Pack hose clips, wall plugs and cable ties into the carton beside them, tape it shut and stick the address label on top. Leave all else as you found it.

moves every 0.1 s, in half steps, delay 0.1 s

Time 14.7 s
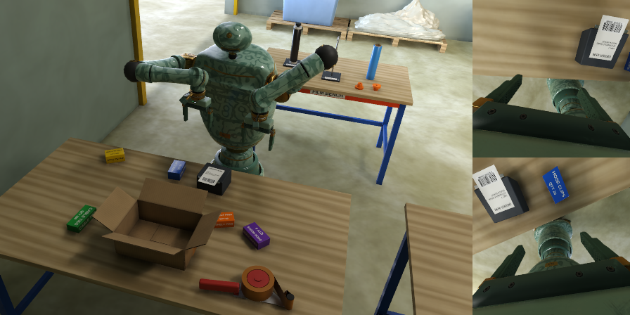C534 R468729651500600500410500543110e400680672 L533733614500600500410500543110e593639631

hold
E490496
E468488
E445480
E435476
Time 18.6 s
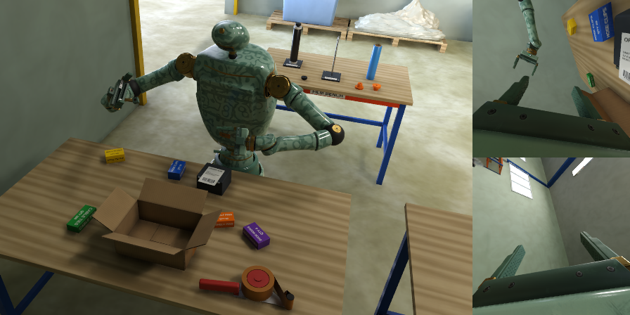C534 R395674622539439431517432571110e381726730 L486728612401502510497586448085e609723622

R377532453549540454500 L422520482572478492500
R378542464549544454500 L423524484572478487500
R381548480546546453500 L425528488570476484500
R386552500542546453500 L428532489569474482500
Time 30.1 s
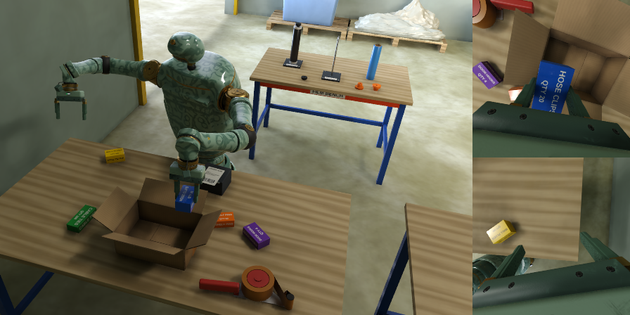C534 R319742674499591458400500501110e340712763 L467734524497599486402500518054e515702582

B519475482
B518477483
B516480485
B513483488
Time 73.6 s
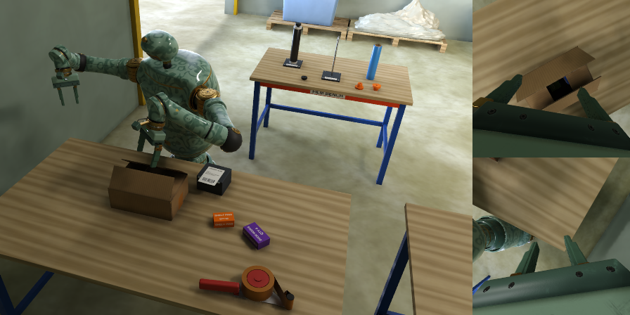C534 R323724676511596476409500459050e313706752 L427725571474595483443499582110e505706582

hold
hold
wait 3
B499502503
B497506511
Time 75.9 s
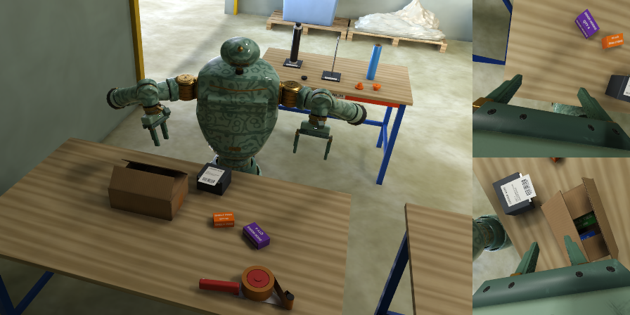C534 R440724603523597488456499410050e382706657 L588725589490595471404499527110e638706644

B496511519
B498505509
B501502504
B504502506
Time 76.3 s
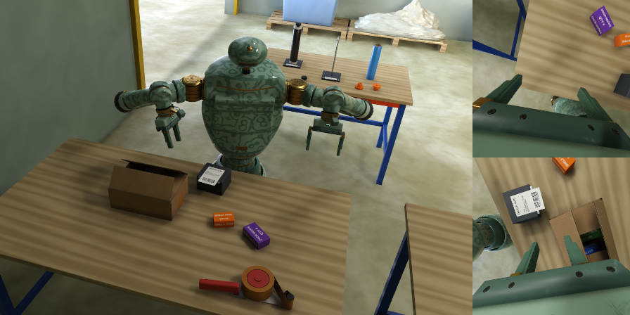C534 R450724601523597489461499408050e392706651 L598725594492595470403499522110e648706655

B506504511
B509506517
B511507522
B513509526
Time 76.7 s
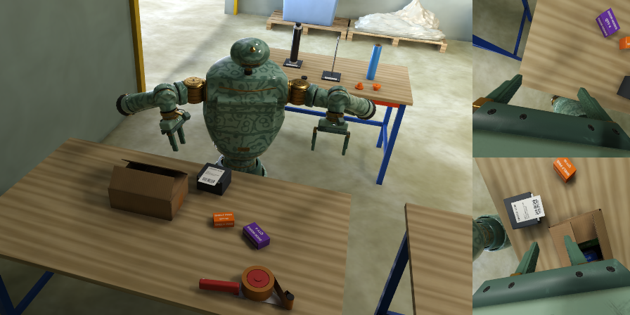C534 R457724596524597490464499407050e396706644 L605725594494595470402499518110e652706656

B515511530
B517512534
B519513537
B521515540
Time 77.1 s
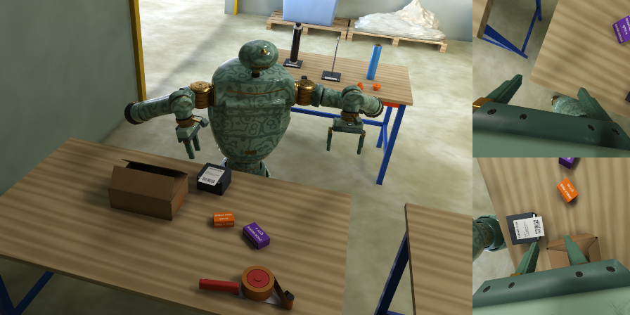C534 R474724583525597493474499404050e408706627 L622725596496595469400499509110e662706662

B522516543
B523517546
B524517547
B524517548
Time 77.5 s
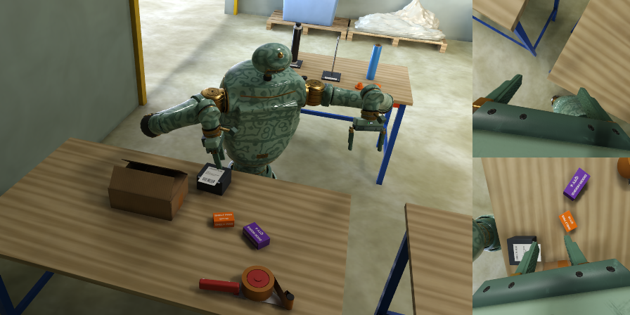C534 R501724569526597496487499401050e428706604 L645725602501595469400499495110e676706672

B524518549
B525518550
B525518549
B524518548
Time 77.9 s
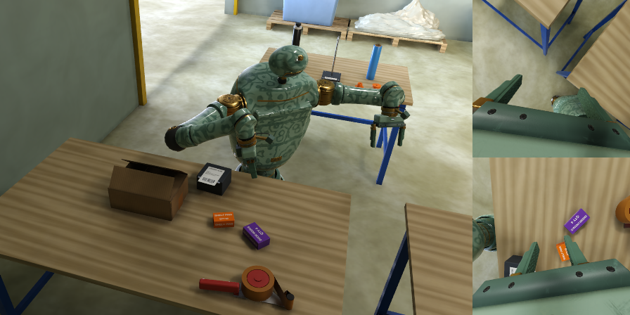C534 R532724558526597500502499400050e455706581 L670725612505595470402499480110e690706686

B523517547
B523516545
B522516543
B520515541
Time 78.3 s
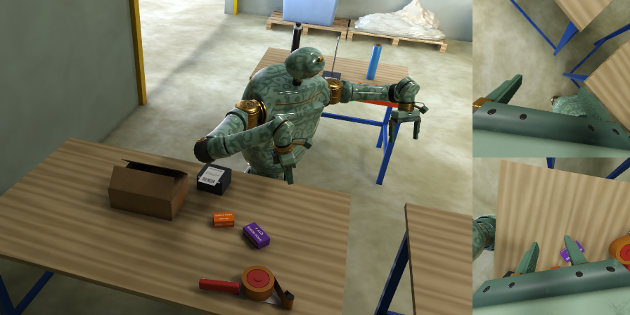C534 R563724552526597504516499401050e484706564 L692725625509595471406499467110e701706701

B518513537
B517512533
B515511530
B513509526
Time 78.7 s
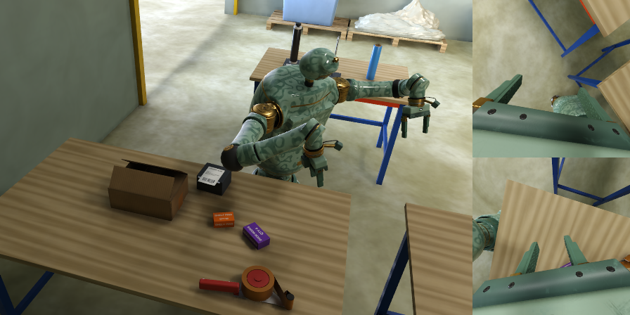C534 R587724550525597506527499404050e508706553 L707725637513595472410499457110e708706714

B511507521
B509506516
B506504511
B503502506
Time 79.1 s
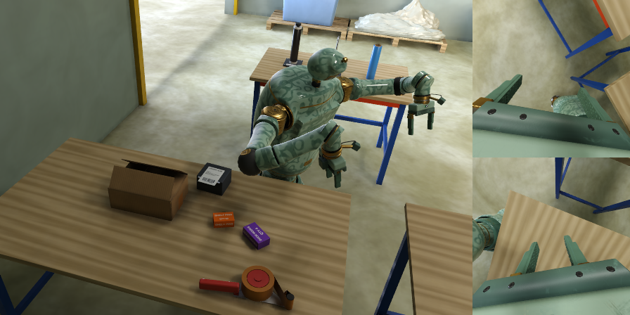C534 R601724550525597508533500405050e523706548 L715725644514595473413499451110e712706722

hold
hold
hold
hold
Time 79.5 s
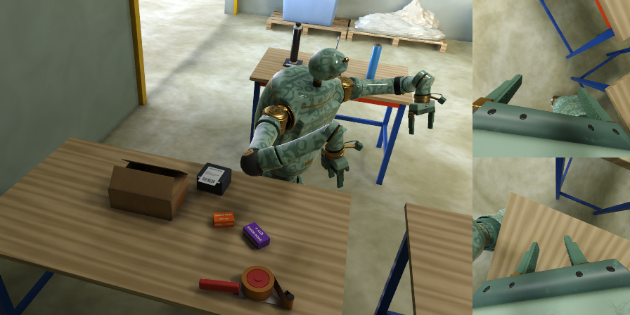C534 R602724550525597508533499406050e526706547 L716725644514595473413499451110e712706723

R479506485499502501500
R453516465494506503500
R427526446493510504500
R410532432492512506500
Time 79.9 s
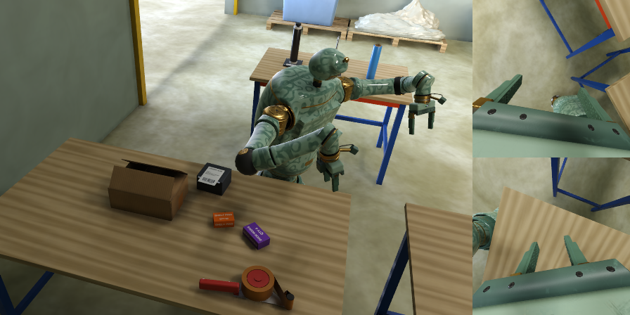C534 R595727545523597505530497405050e521707549 L716725644514595473413499451110e712706723

R400534425490514507500
R397536422489514509500
R397536422487514507500
R396536424489514506500
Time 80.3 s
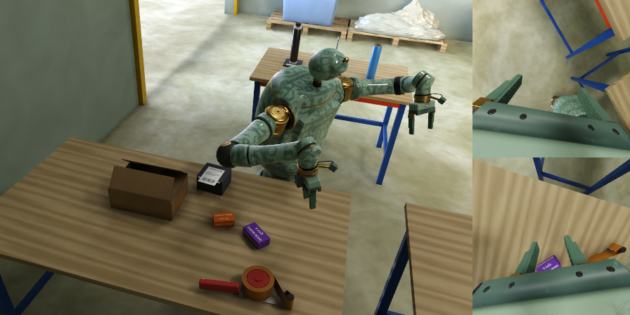C534 R574735528518598496521492403050e504706557 L716725644514595473413499451110e712706723

R396536424490514507500
R397534422489514509500
R398534424487514507500
R397536425487514507500
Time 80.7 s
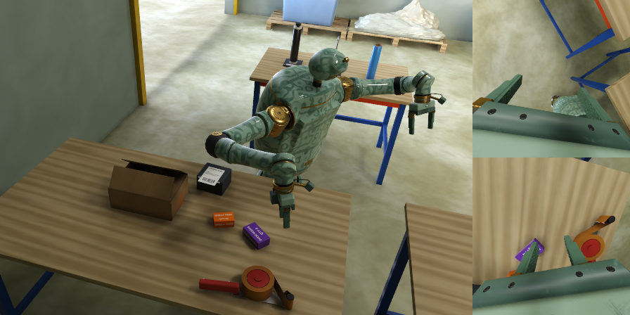C534 R551743511512598486511485402050e494701566 L716725644514595473413499451110e712706723

R396536424489514509500
R398536424490514507500
R398536424489516506500e501510496
R400536425487514507500e507516490
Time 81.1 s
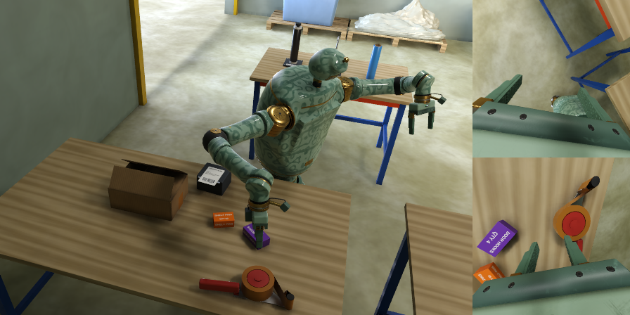C534 R529750494506597478502478402050e491700569 L716725644514595473413499451110e712706723

R408532431487512507500
R423528439490512507500
R444520454493510504500
R464512471494506503500
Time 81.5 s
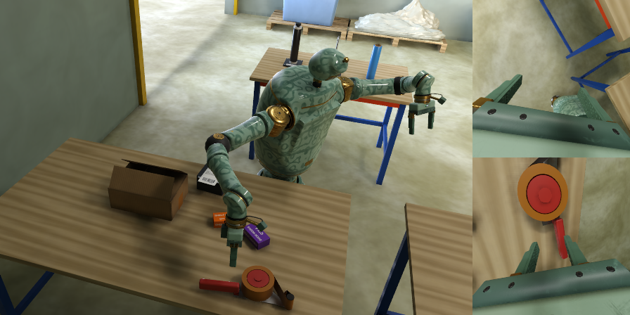C534 R510757480499596471494471404050e494703566 L716725644514595473413499451110e712706723

R483506486
hold
hold
hold
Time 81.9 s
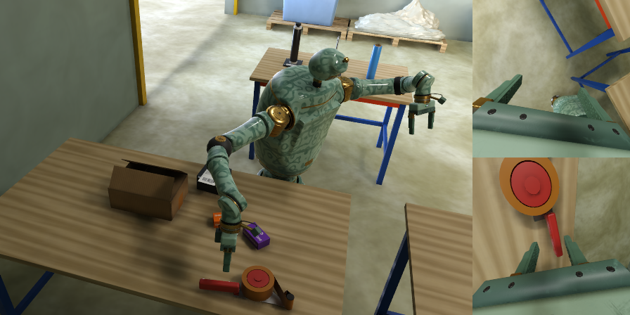C534 R506758477497595469492469405050e495704565 L716725644514595473413499451110e712706723

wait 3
R503500500
hold
hold
R499498501
